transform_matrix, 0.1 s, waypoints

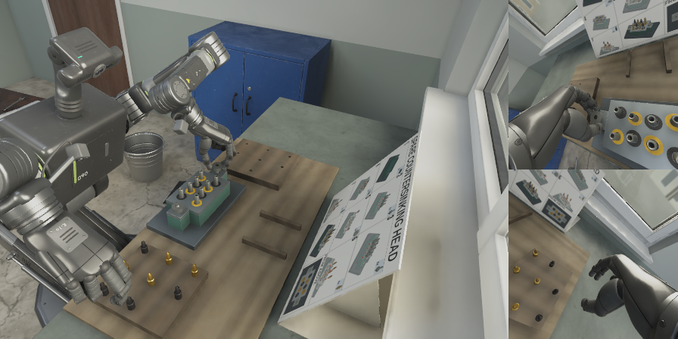R 552 -353 165, 0 0 -100, 100 -1 0, 47, tips 15 16 124, 24 78 126, 7 77 126, -10 40 66, -21 39 60. L 502 83 99, 0 0 -100, -80 -61 0, 20, tips 15 -28 125, 25 -63 126, 7 -62 125, -10 -42 58, -22 -41 52. Base. Camera 875 -550 633, -31 74 -60, 91 42 5
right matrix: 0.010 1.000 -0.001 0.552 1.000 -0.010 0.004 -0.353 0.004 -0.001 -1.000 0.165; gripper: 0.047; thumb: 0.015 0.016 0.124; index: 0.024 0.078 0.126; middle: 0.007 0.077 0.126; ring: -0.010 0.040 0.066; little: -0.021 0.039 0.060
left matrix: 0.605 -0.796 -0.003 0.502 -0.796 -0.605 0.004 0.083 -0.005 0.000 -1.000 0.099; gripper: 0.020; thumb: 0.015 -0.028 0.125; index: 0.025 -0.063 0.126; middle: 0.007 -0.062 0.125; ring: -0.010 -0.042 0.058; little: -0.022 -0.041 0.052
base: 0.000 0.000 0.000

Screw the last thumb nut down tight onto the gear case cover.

right matrix: 0.010 1.000 0.004 0.552 1.000 -0.010 0.008 -0.354 0.008 0.004 -1.000 0.165; thumb: 0.016 0.016 0.124; index: 0.024 0.077 0.126; middle: 0.007 0.077 0.125
left matrix: 0.604 -0.797 -0.004 0.502 -0.797 -0.604 0.004 0.084 -0.006 0.001 -1.000 0.096; gripper: 0.006; thumb: 0.017 -0.038 0.123; index: 0.023 -0.057 0.124; middle: 0.007 -0.060 0.124; ring: -0.011 -0.042 0.058; little: -0.021 -0.041 0.052
